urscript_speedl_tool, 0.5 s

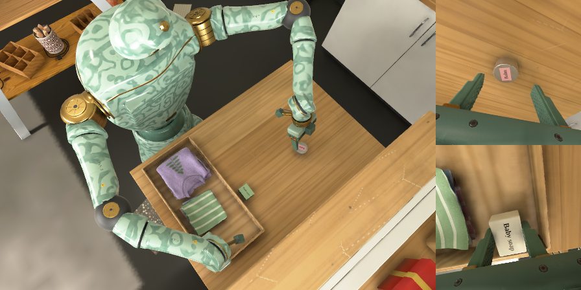R -16 961 -36, 0 100 0, 61 0 -79, 41. L 323 935 365, 26 94 -23, 67 -1 74, 76. Base. Camera 1011, -1 94 34, 100 1 0

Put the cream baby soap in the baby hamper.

speedl(in_tool([-0.002, 0.000, 0.025, 0.00, 0.00, 0.00]), a=5) # right
rq_move(173) # right
speedl(in_tool([0.000, 0.000, 0.000, 0.00, 0.00, 0.00]), a=5) # left
rq_move(80) # left
set_base([0.000, 0.000, 0.000])
